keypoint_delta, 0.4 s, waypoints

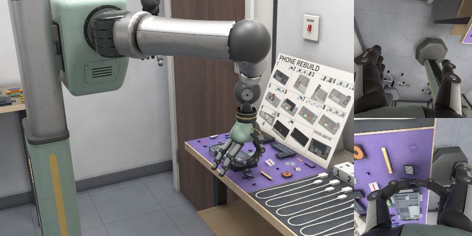R 179 595 1204, -2 100 -1, -92 -2 -40, 11, tips 0 -16 129, 23 91 138, 0 12 131, -23 91 137. L -112 377 1775, 0 100 0, 40 0 -92, 126, tips 0 76 145, 23 -74 147, 0 -74 147, -23 -74 147. Base. Camera 632, -2 34 94, 100 4 0

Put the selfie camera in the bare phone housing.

R463497636490500495510501504t500503499i500501500m500496498r500500500 L500500501 B500500500
